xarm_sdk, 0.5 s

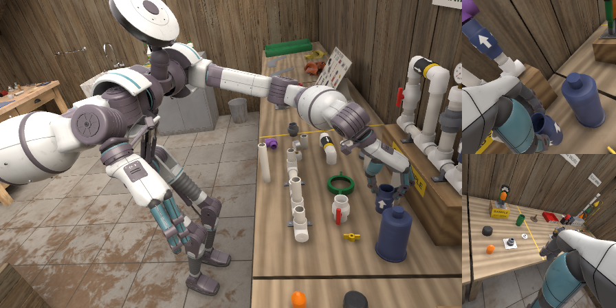R 439 -569 338, 1 1 -100, 85 -52 1, 119, tips 21 -14 152, 30 130 154, 6 130 155. L 915 -146 140, 0 1 -100, -100 7 0, 36, tips 21 -29 153, 34 -85 155, 9 -86 154. Base. Camera 802 -899 757, -39 76 -52, 92 35 -18
right.set_servo_cartesian([439.4, -568.7, 337.7, 179.7, -0.6, 58.5])
right.set_gripper_position(850)
right.move_thumb(21.3, -13.6, 151.9)
right.move_index(29.9, 129.6, 153.6)
right.move_middle(5.8, 130.3, 154.5)
left.set_servo_cartesian([914.7, -145.5, 140.1, 180.0, 0.4, -94.3])
left.set_gripper_position(259)
left.move_thumb(21.3, -28.6, 152.7)
left.move_index(34.2, -84.8, 154.8)
left.move_middle(8.9, -85.7, 154.5)
base.move(0.0, 0.0, 0.0)

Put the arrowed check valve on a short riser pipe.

right.set_servo_cartesian([439.1, -568.6, 337.7, 179.7, -0.6, 58.5])
right.move_thumb(21.2, -13.5, 151.9)
right.move_index(30.0, 129.5, 153.6)
right.move_middle(5.7, 130.2, 154.5)
left.set_servo_cartesian([833.9, -181.8, 213.2, 179.9, 0.3, -115.4])
left.set_gripper_position(150)
left.move_thumb(22.3, -43.5, 149.7)
left.move_index(32.7, -77.2, 153.3)
left.move_middle(8.9, -77.2, 151.5)
base.move(-0.2, -0.2, 0.0)
